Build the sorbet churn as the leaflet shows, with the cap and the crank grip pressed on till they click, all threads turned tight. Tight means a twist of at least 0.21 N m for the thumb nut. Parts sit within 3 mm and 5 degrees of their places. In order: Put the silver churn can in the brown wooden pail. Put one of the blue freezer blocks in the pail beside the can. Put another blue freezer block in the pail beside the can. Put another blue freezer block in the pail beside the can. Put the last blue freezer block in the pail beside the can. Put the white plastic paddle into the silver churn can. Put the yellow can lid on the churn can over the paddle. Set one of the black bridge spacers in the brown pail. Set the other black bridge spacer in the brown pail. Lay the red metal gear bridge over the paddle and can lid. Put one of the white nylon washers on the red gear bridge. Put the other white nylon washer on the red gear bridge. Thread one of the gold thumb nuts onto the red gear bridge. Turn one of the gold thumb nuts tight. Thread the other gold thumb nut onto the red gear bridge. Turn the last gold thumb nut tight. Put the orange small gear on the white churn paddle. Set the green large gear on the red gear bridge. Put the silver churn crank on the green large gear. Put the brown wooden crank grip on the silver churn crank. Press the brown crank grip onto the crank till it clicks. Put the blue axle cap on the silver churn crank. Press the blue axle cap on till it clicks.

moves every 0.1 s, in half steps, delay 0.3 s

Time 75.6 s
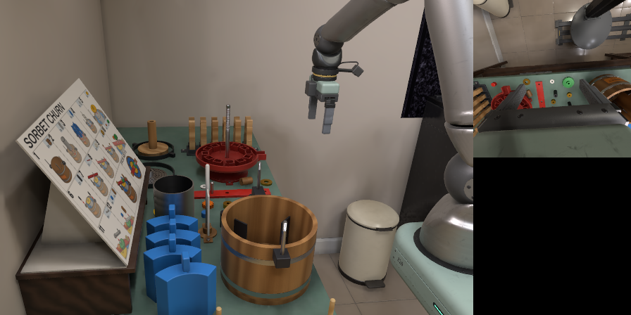C525 R558599510500600500513500401110e585499434

hold
B500495500
B500483500
B499468500
B499455500
B500448499
B499447499
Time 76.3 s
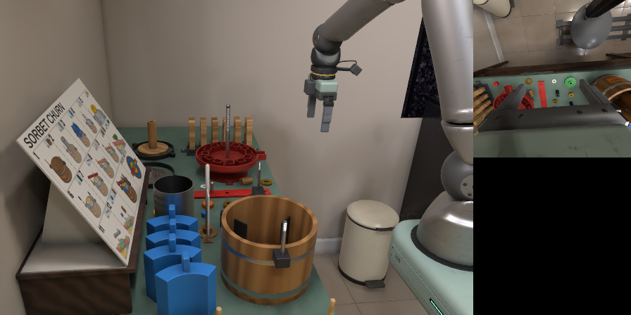C525 R558598514500600500513500401110e585499437

B499451500
B500461500
B499475500
B499490500
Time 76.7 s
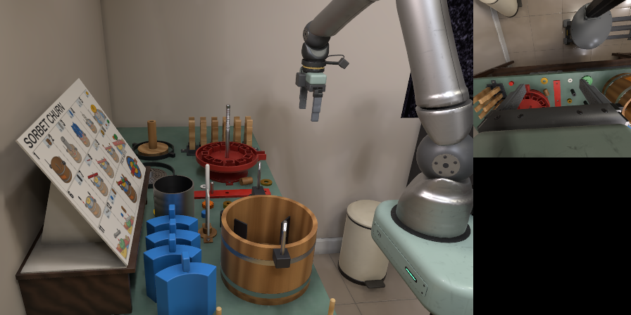C525 R555599537500600500513500401110e582499458

hold
hold
hold
hold
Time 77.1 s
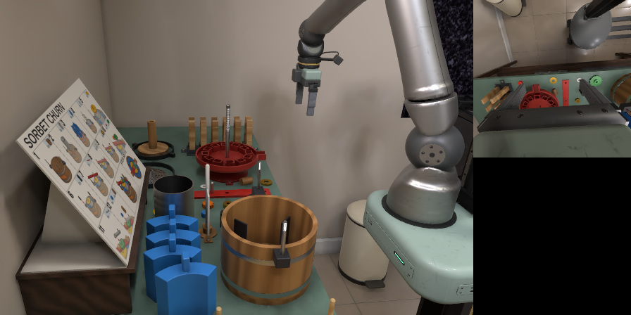C525 R554599547500600500513500401110e581499471

hold
R486496486500498500500
R466492469500496500500
R445494451500492500500
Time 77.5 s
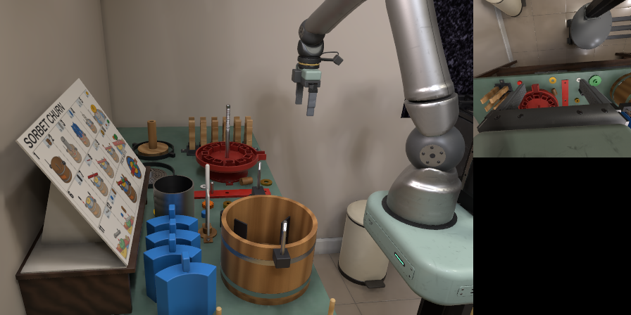C525 R554599546500600500513500401110e581499470

R430500440500488500500
R423504433500480500500
R422508431500474500500
R422508431500476500500
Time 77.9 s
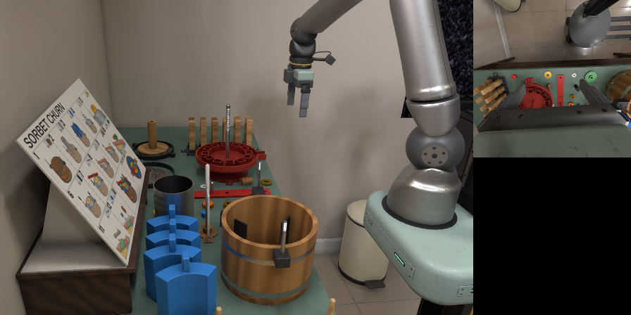C525 R545598538500600500518500402110e581498467

R420510430500478500500
R420510430499478501500
R420510430499480501500
R419510431500480500500
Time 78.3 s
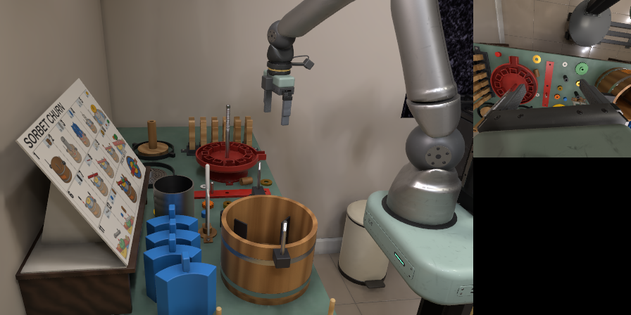C525 R528599523500600500535500406110e580498462

R420510430500480500500
R422510431500482500500
R422510431499482501500
R422512431499480501500
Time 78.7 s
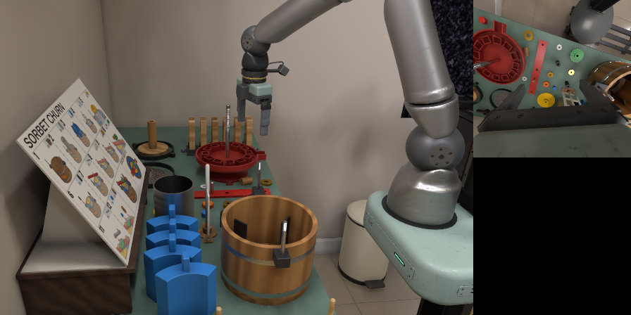C525 R510602507500600500550500413110e574499459

R422512431500480500500
R420512430500478500500
R420512430499476501500e452528478
R422514431499474501500
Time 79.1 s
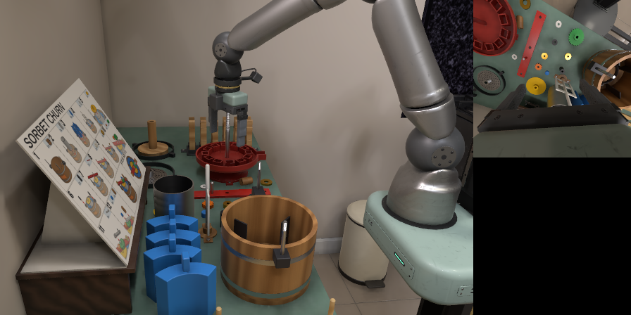C525 R492604492500600500562500422110e565503456

R422516431501474501500
R426518435501484501500
R433522442500492500500
R459530465
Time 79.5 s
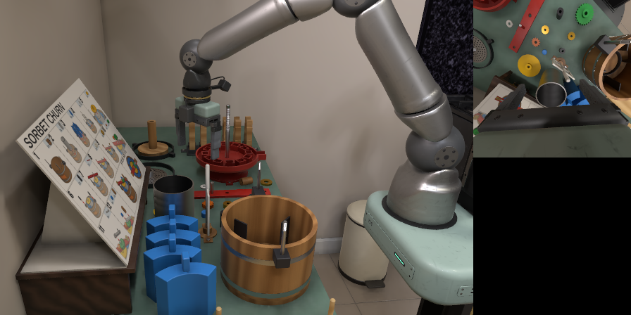C525 R474607476500600500576500435110e554509451

R486534489
R500520500
hold
hold
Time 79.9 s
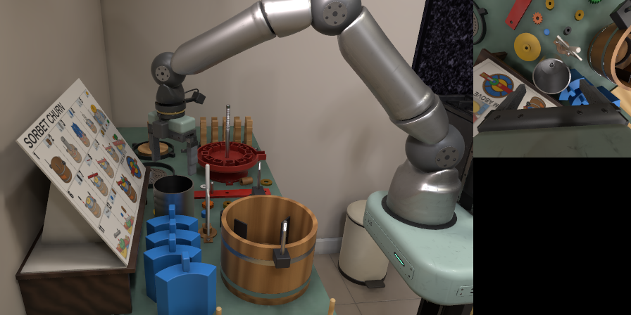C525 R463613466501600500580500439110e544517447

hold
R499522501
R499544501
R497558500
R499558499
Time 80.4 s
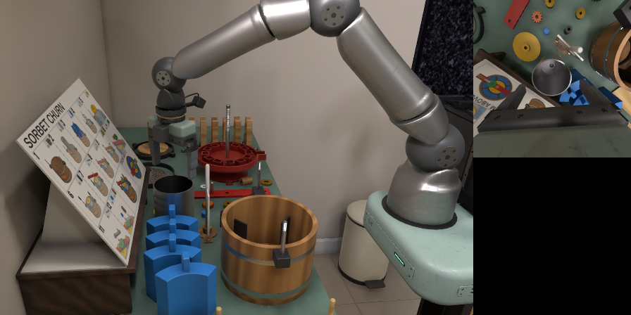C525 R463614466500600500579500439110e543518447

R500548500
R500532500
R500516500
hold
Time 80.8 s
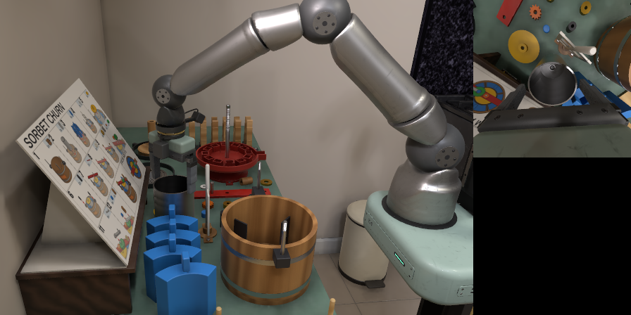C525 R462626466501600500579500439110e539522448

hold
R500500500499500501460
R500500500499500501460
R500500500500500500460
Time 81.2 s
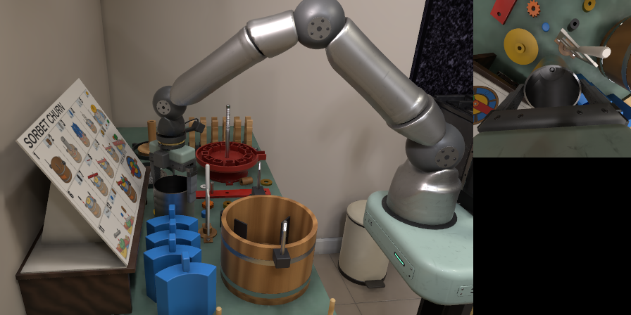C525 R462630466500600500579500439110e537524448

R500500500500500500490
R500500500500500500490
R500500500500500500490
hold
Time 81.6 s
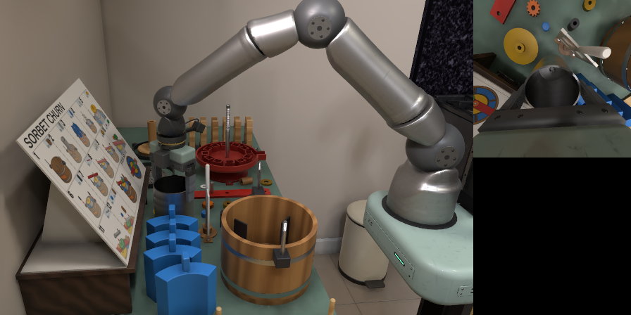C525 R462630466500600500579500439100e537524448

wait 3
R500478500
R500452500
R499422501
R500404500
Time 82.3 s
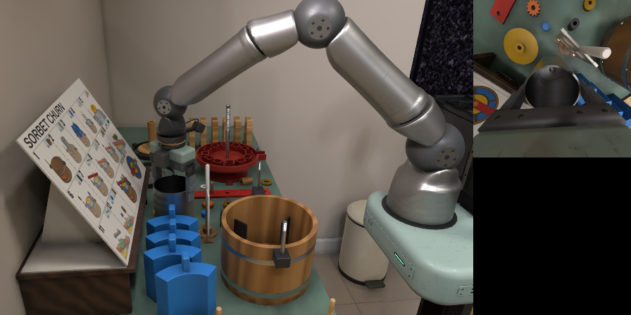C525 R462630466500600500579500439100e537524448

R503394500e534466491
R504392499
R508394494
R514394491
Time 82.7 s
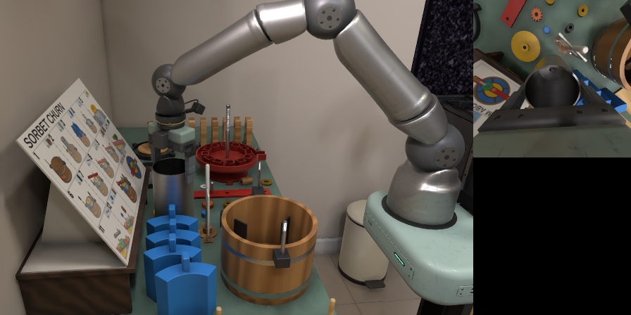C525 R462615466500600500579500439100e543518448

R523396486
R532402479
R547412473
R559422466
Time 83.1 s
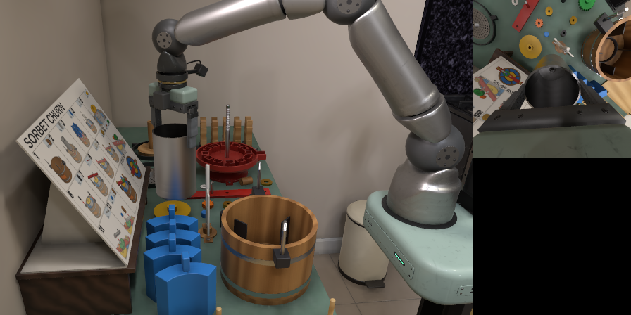C525 R465592465500600500579500439100e551512447

R573442457
R582462451
R587482449
R590500449
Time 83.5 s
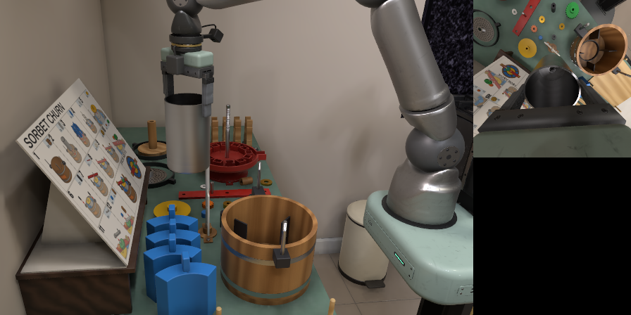C525 R475572459500600500579500439100e564503446

R589512447
R589520447
R586532450
R579542454
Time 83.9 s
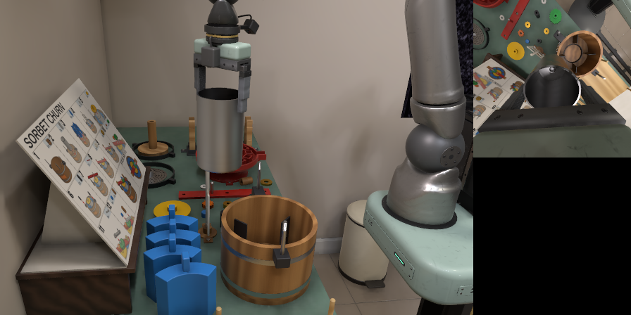C525 R494568448499600500579500439100e583495445

R562556463
R547566473
R525558486
R507540496
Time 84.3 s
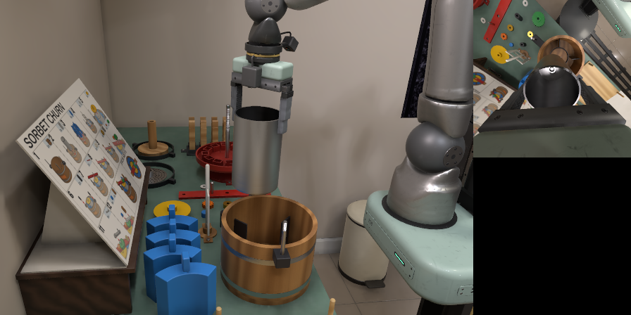C525 R513576437499600500579501439100e599492447

R500520500
hold
hold
hold
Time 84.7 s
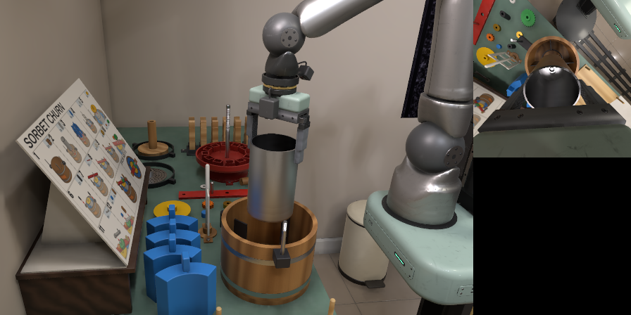C525 R519588433500600500579500439100e600492447

hold
hold
R500516500
R500534500
R500552500
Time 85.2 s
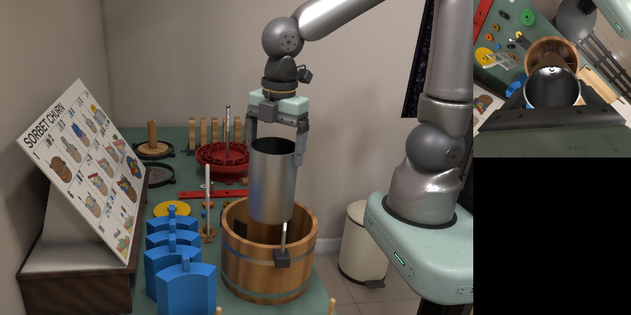C525 R519589433500600500579500439100e600492447

R503568500
R500582500
R500586500
R501580501
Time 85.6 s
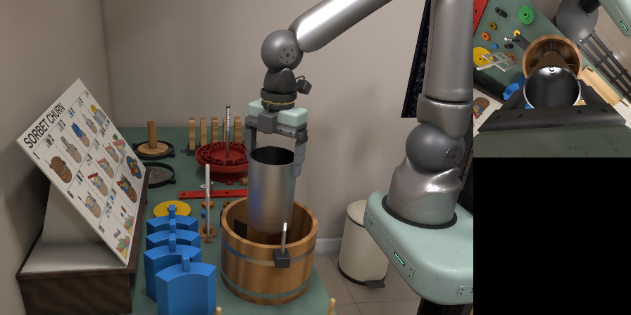C525 R519597433500600500579500439100e596493446

R501570501
R500554500
R500536500
R501524499
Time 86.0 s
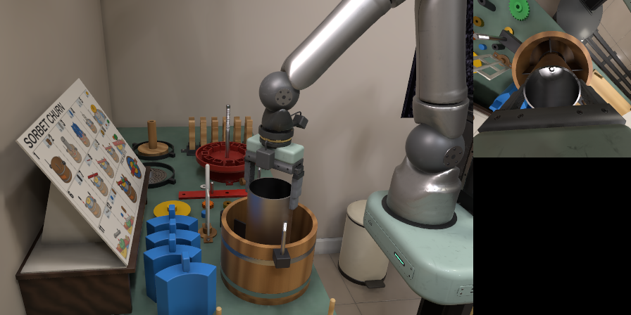C525 R519616433500600500579500439100e585495442

R501518501
R501508501
hold
hold
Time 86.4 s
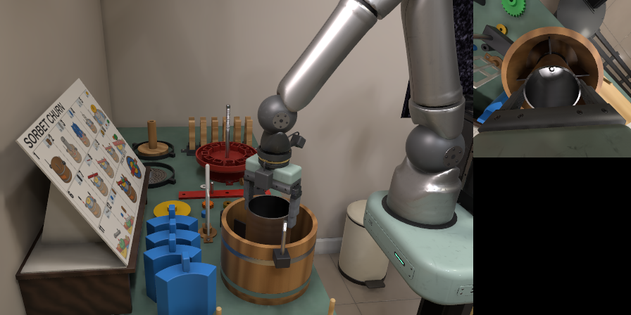C525 R519626433500600500579500439100e577498440

R500502500500500500510
hold
hold
hold
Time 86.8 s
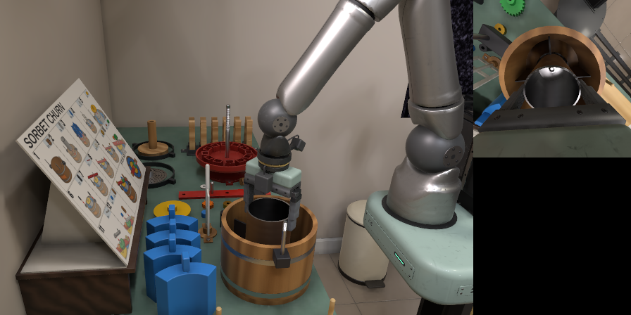C525 R519627433500600500579500439100e576498440

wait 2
R500478500
R500452500500504500500
R499436499500518500500
R490430496500536500500
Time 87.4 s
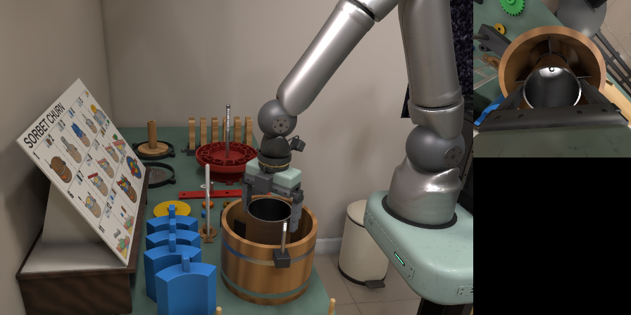C525 R519627433500600500579500439110e576498440

R476432493500550500500
R466442489499558499460
R457456486499562499460
R453468485501564499460
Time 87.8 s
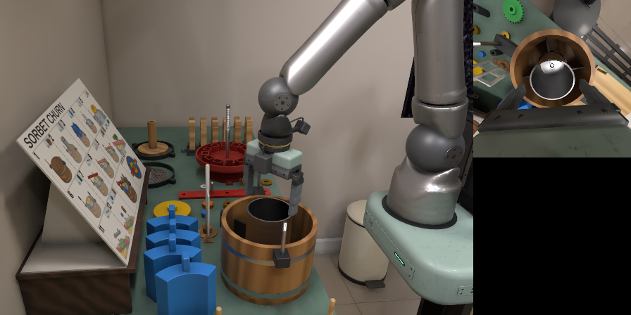C525 R518614433499600500570500428110e585495442

R449476483501564499460
R446482481500564500466
R440486481500564500500
R435488478500562500500e455520466
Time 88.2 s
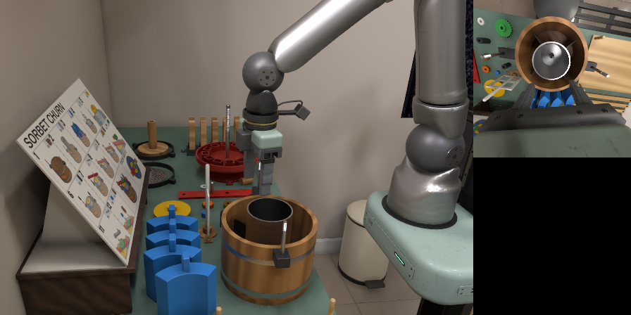C525 R509603430500600500530500404069e584495441

R431492476500562500500e453526462
R431496476499564501500
R433502479499564501500
R439506479500562500500
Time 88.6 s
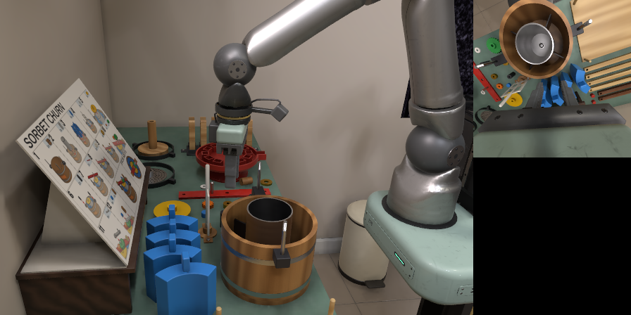C525 R496600425500600500481500402035e575499435

R448510482500562500500
R452514483500564500500
R453524485501564501500
R455538486501562501500
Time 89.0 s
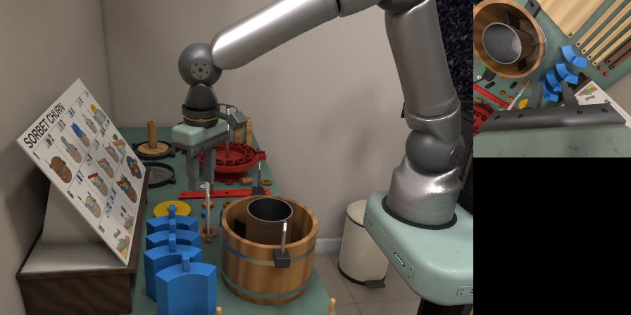C525 R481600420500600500437500422035e564506428

R466550489499560501500
R479556493499554501500
R491550497500534500500
R497540500500514500500
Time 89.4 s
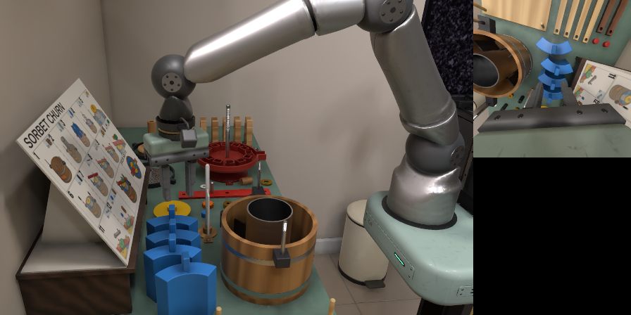C525 R471606417500600500408500461035e555514421

R501522501
hold
hold
hold
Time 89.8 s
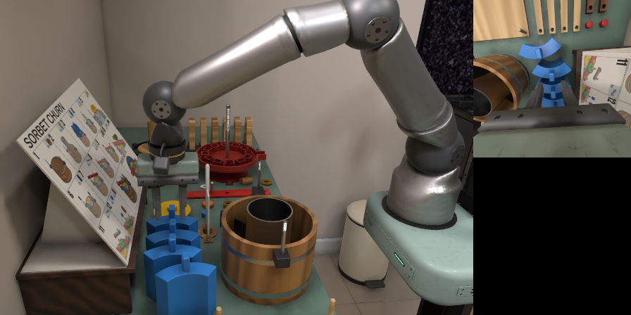C525 R468616416500600500401500488035e550519417

R500520500
R501542499
R499556499
R500558500
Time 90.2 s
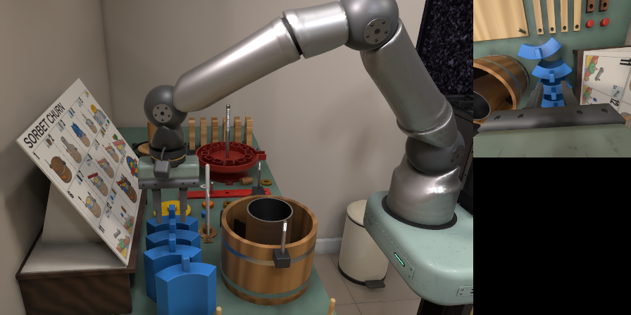C525 R468617416500600500401500488035e550519417

R500548500
R500532500
R500516500
hold
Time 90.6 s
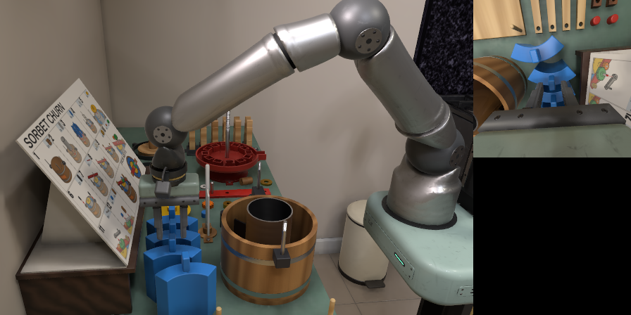C525 R468628416500600500401500488035e546523416

hold
R500498500500500500464
hold
hold
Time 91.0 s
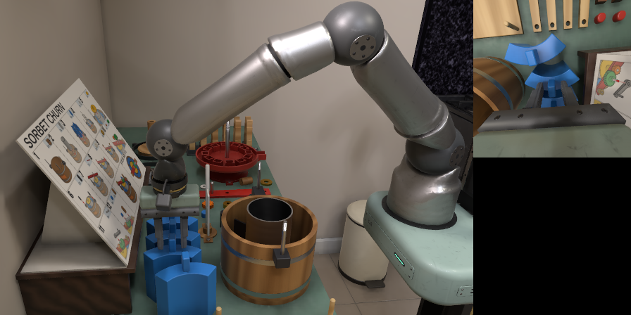C525 R468633416500600500401500488035e544525415

hold
hold
hold
hold
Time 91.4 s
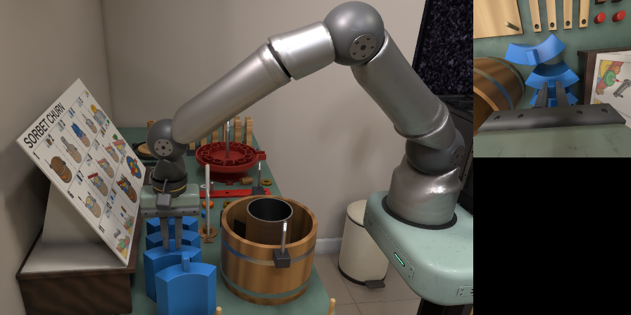C525 R468633416500600500401500488014e544525415

R500478500
R500456500
R499438499
R501430499
R500424500
R499416501
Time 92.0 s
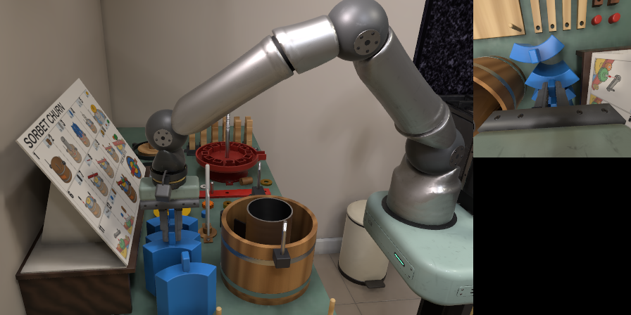C525 R468627416500600500401500488014e546523416

R501406501500492500500
R509400503500480500500
R523406511499462501500
R537418517499446501500
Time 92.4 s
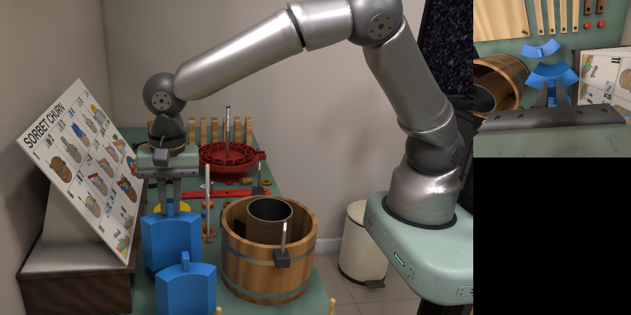C525 R468609416500600500401500487014e551518418

R548432522500440500500
R552442524500438500500
R558446527500438500500
R564448529500436500500
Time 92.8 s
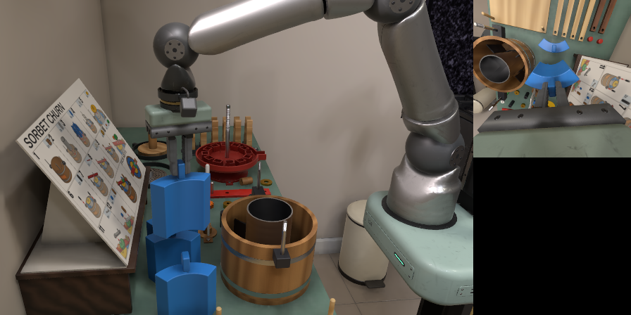C525 R474590419500600500410500456014e560509424

R562458528500436500500
R558470527500438500500
R551488522501438499500
R543504520500436497500
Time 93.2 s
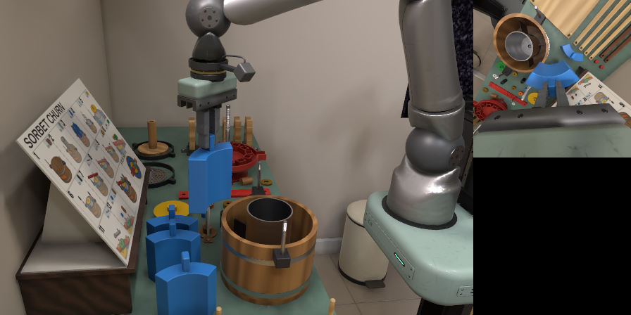C525 R488578425499600500442500418014e574500433

R531526514499438499500
R521542510500446500500
R510544504500462500500
R503536500500480500500
